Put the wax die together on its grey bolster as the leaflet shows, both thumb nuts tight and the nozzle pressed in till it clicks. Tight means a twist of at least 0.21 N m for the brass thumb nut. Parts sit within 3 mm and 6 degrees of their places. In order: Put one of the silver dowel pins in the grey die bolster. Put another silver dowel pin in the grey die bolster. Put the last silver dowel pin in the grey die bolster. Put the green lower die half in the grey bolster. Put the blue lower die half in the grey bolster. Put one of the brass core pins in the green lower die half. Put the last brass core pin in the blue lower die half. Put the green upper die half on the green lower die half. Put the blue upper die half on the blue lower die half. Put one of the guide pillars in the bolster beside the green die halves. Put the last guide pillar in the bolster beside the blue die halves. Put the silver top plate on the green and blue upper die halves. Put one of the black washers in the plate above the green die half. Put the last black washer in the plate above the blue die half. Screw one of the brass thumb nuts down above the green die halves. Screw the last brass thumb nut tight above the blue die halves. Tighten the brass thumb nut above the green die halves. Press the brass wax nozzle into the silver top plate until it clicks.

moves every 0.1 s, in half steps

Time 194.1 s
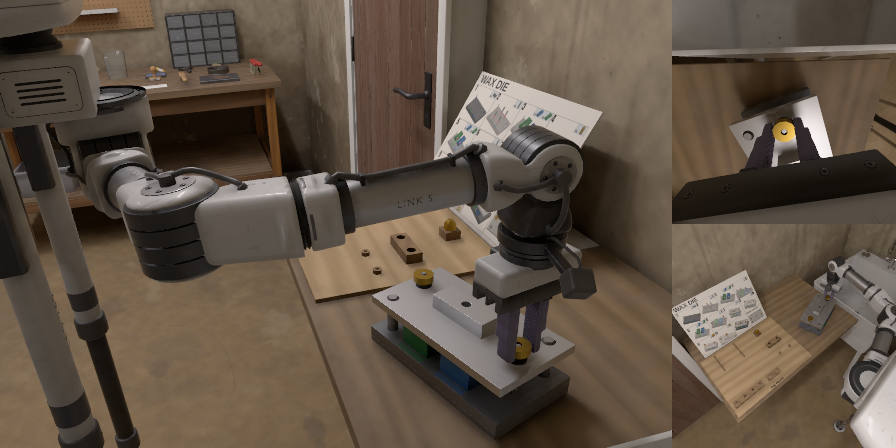C525 R547607380501600500406501467027e458558372

R497504504502626499500
R497504504503628501500e497496499
R497504504503628501500
R499504503500626500500e500496500
R499504503501618502500
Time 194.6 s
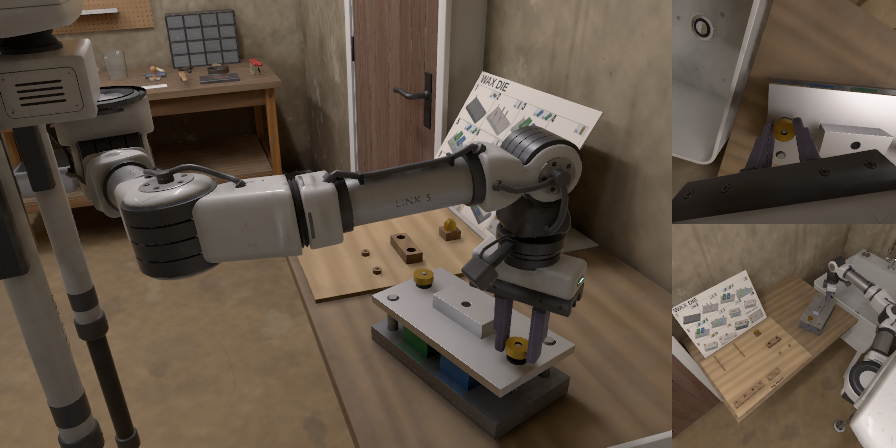C525 R547608380501600500422500562027e457557372

R499504503502576499500e497494499
R499504503500532500500
hold
hold
R499506503501500502514
